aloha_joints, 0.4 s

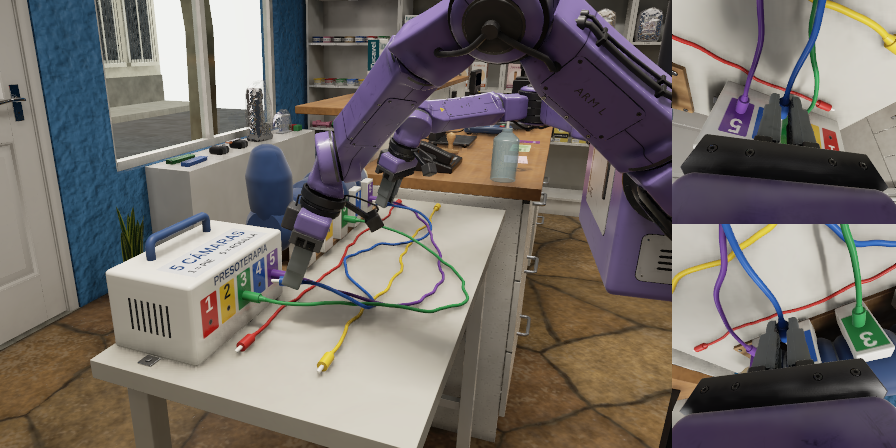R joints 98 68 80 112 45 94 -141, 533 -320 82, 31 -13 -94, 37 93 -1, 14. L joints 136 15 29 100 -52 -48 82, 575 155 79, 34 7 -94, -20 98 0, 14. Torso joints 668. Base. Camera 275 877 428, 29 -90 -32, -95 -30 0
[2.371, 0.262, 0.510, 1.749, -0.914, -0.829, 1.435, 0.15, 1.704, 1.181, 1.403, 1.953, 0.783, 1.647, -2.453, 0.15, 0.668, 0.000, 0.000, 0.000]

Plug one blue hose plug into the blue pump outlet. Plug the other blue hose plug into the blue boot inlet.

[2.276, 0.344, 0.570, 1.702, -0.977, -0.795, 1.129, 0.00, 1.669, 1.176, 1.392, 1.898, 0.886, 1.475, -2.696, 0.00, 0.668, 0.000, 0.000, 0.000]
